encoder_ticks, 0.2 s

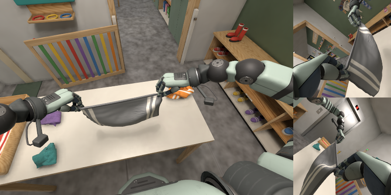R joints 123 75 63 128 23 -25 -92, 405 -126 303, 13 44 -89, 24 86 45, 0, tips 14 30 105, 18 42 106, 2 39 105, -10 38 102. L joints 151 75 46 141 39 1 -65, 410 165 301, 23 -19 -96, -68 67 -30, 0, tips 15 -33 106, 19 -46 107, 6 -42 106, -10 -38 102. Torso joints 747. Base. Head -12 54. Camera 124 -15 691, 57 -12 -81, -21 -98 0
3451,2902,2765,3503,2314,1762,1005,0,14,30,105,18,42,106,2,39,105,-10,38,102,3768,2898,2571,3650,2488,2057,1309,0,15,-33,106,19,-46,107,6,-42,106,-10,-38,102,747,0,0,2048,1912,2662

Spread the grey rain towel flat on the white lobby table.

3458,2935,2751,3565,2343,1798,996,0,17,62,89,16,22,96,4,31,100,-10,38,102,3770,2935,2556,3672,2504,2009,1245,0,17,-68,88,15,-24,96,4,-32,100,-10,-38,102,747,0,0,2048,1912,2662
